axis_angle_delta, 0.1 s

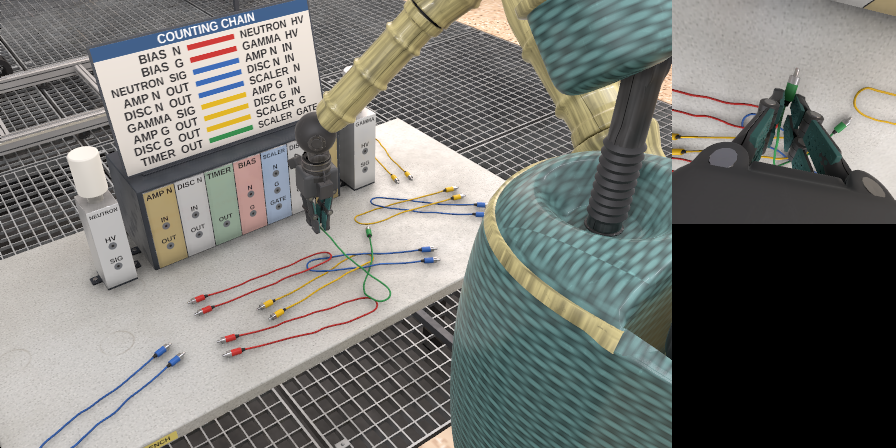R 744 -141 74, 6 -2 -100, -26 -97 0, 12. Camera -209 644 961, 61 -53 -59, -67 -74 -3

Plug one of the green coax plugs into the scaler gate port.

position: 3.6 1.5 -0.9; rotation: 0.01 -0.05 1.00 5.8; gripper: 0.6
